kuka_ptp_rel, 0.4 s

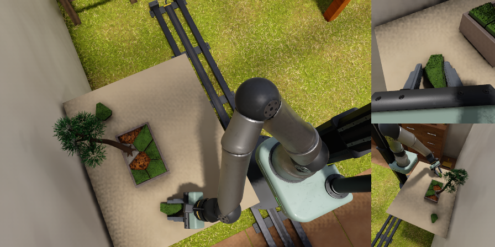R joints 51 37 68 141 57 -59 131, 513 -20 27, 71 -29 -64, -38 -92 0, 43. Torso joints 406. Base. Camera 454 -30 1041, -10 -24 -97, -91 41 0

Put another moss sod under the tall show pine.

PTP_REL {A1 2.44, A2 -3.01, A3 2.30, A4 -0.32, A5 2.66, A6 2.79, A7 -1.78}
GRIP(39.1)
